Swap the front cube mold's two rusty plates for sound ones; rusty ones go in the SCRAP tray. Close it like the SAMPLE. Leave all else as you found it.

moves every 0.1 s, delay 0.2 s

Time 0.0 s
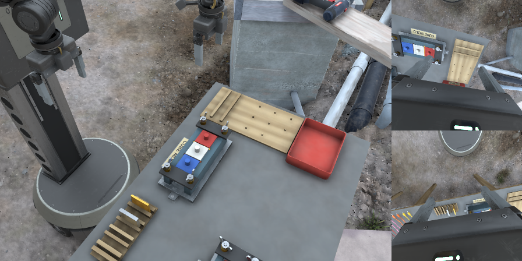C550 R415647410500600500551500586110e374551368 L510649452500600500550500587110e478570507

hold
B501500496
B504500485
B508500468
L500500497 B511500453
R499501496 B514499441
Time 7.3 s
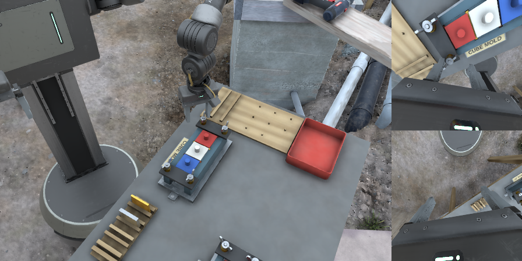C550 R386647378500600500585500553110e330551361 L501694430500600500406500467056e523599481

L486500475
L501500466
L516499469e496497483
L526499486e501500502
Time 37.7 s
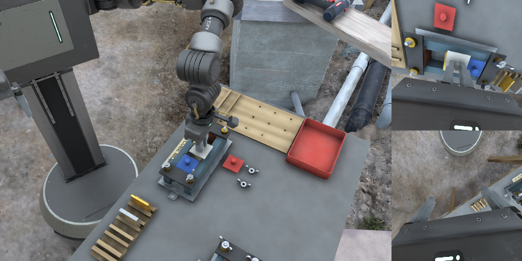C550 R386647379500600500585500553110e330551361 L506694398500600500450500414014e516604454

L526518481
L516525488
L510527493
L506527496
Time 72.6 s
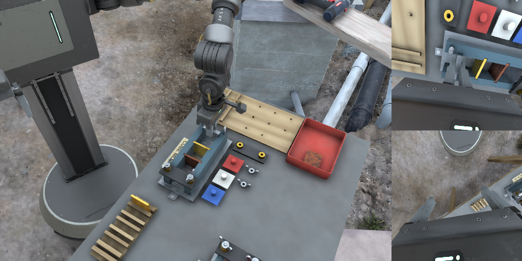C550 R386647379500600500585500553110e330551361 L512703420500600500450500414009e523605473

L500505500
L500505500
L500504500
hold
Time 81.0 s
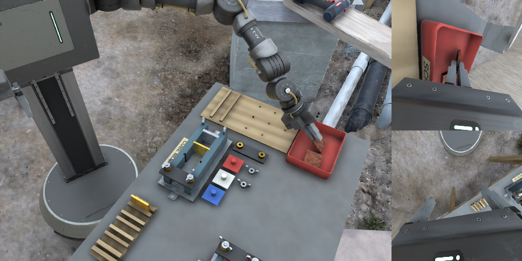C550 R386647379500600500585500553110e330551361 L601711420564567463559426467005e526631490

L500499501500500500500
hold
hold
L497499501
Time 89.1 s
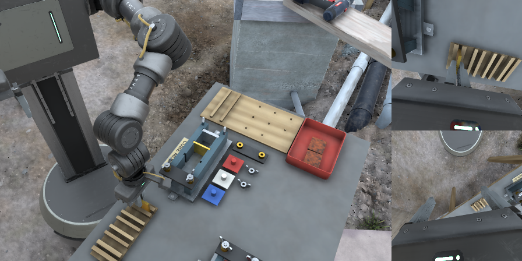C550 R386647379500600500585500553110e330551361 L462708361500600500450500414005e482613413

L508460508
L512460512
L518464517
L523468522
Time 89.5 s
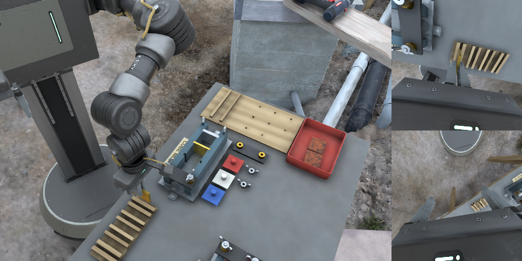C550 R386647379500600500585500553110e330551361 L463696363500600500450500414005e484604416

L529474528
L533480532
L537486535e529487536
L538492537e528490537
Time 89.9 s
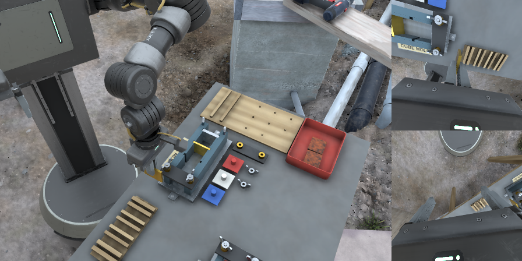C550 R386647379500600500585500553110e330551361 L472683371500600500450500414005e493595426

L536498535
L532504531
L528511527
R500500500 L524516523
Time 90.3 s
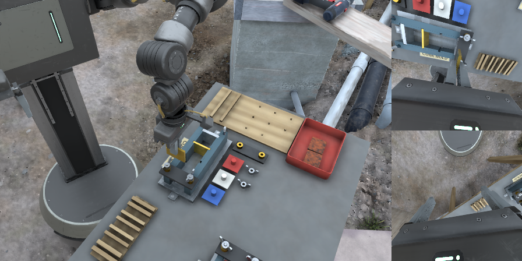C550 R386647379500600500585500553110e330551361 L488680386500600500450499414005e505591441

L517521517
L512524511
L506523506
L503517502
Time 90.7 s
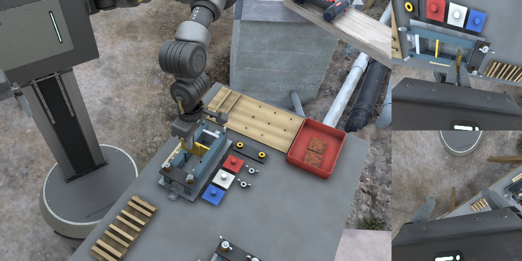C550 R386647379500600500585500553110e330551361 L496685394500600500450500414005e512595450

L500509501
L500503500
hold
hold
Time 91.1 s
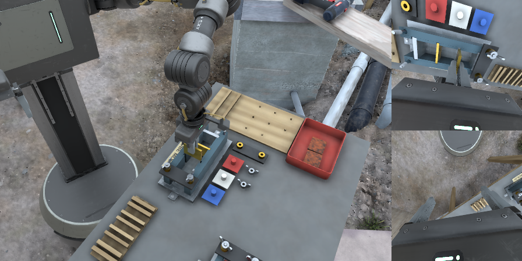C550 R386647379500600500585500553110e330551361 L498693396500600500450500414005e513600450

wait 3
L500500501
L500501501
L500503500
L500505500
L500506500
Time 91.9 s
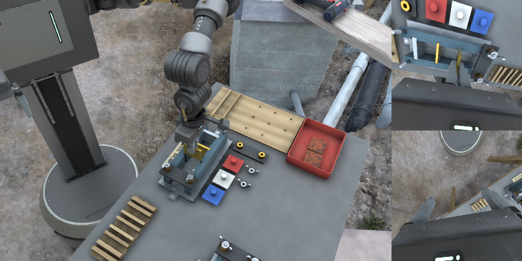C550 R386647379500600500585500553110e330551361 L498693396500600500450500414005e513601450

L499505501
L500505500
L500505500
L500505500
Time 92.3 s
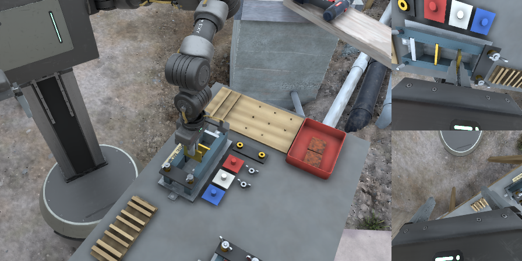C550 R386647379500600500585500553110e330551361 L498696396500600500450500414005e513602450

L500505500
L500506500
L500506501
L499505501
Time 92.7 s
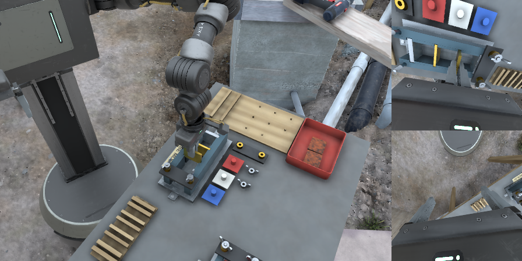C550 R386647379500600500585500553110e330551361 L498698396500600500450500414005e514603449

L500505501
L500505500
L500506500e499500498
L500505500
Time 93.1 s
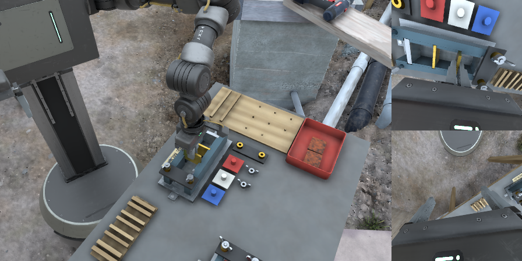C550 R386647379500600500585500553110e330551361 L498700396500600500450500414005e514605449

L500505500
L500505500
L500506500
L500505500
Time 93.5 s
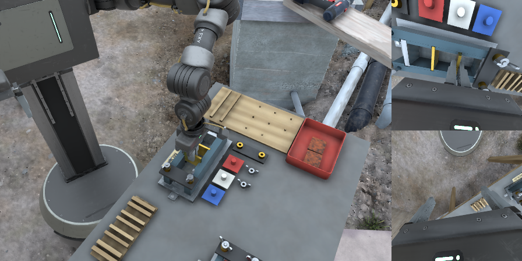C550 R386647379500600500585500553110e330551361 L498703396500600500450500414005e513606448

L500505500
L500505500
L500505500
L499504500
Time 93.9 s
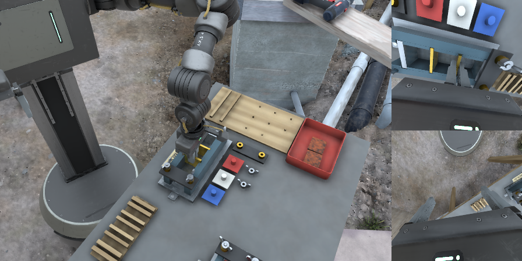C550 R386647379500600500585500553110e330551361 L498705396500600500450500414005e513607448

L499502501
L500501501500500500525
hold
hold
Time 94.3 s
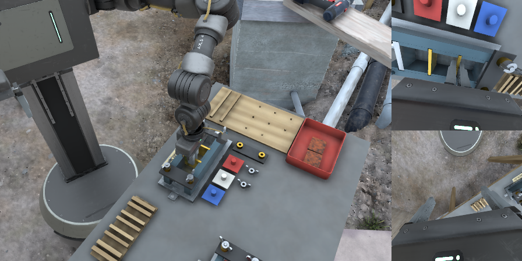C550 R386647379500600500585500553110e330551361 L498707396500600500450500414005e513609448

hold
hold
hold
hold
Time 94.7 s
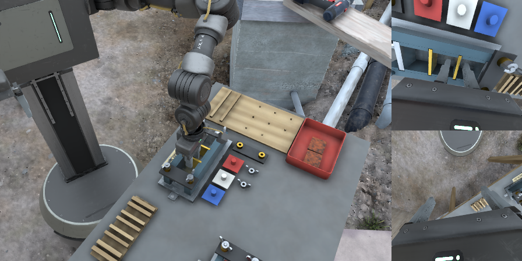C550 R386647379500600500585500553110e330551361 L498707396500600500450500414030e513609448

hold
hold
hold
hold
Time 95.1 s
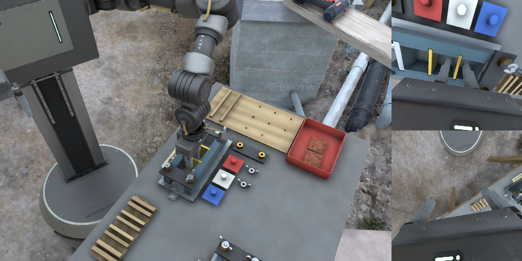C550 R386647379500600500585500553110e330551361 L498707396500600500450500414030e514609448

L500494500
L500488500
L500477500
L502471501500500500526
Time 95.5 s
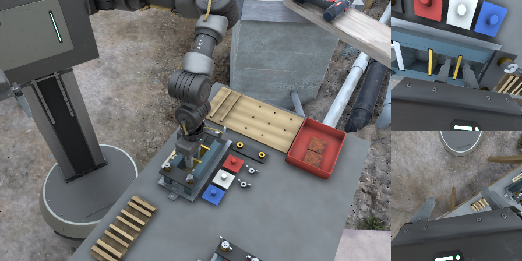C550 R386647379500600500585500553110e330551361 L498706396500600500450500414030e514608448

L512472505
L524480509
L536493513
L543503515
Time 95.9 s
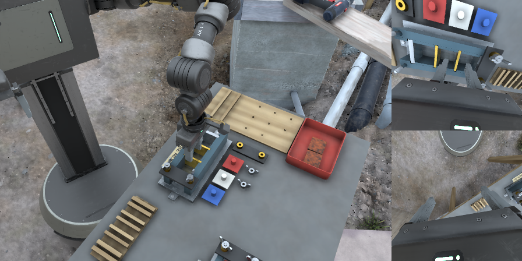C550 R386647379500600500585500553110e330551361 L500696396500600500450500414047e514602451

L547511517e508505516
L548514517
L548515517
L548515517
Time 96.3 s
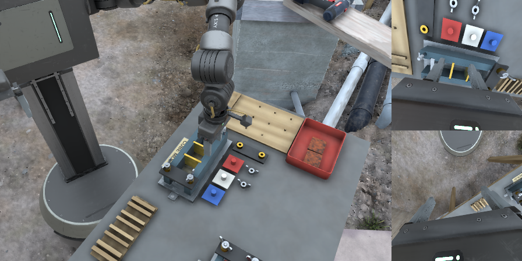C550 R386647379500600500585500553110e330551361 L516696402499600500450500414056e517602458

L545515516e506517509
L540515514e505518507
L531517512
L524517508
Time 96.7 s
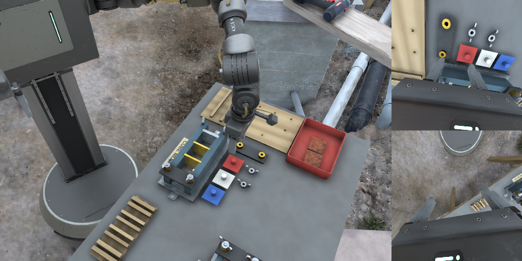C550 R386647379500600500585500553110e330551361 L534702409499600500450500414056e520607463

L514516505e501515499
L507513502e502514501
L502508501
L501503500
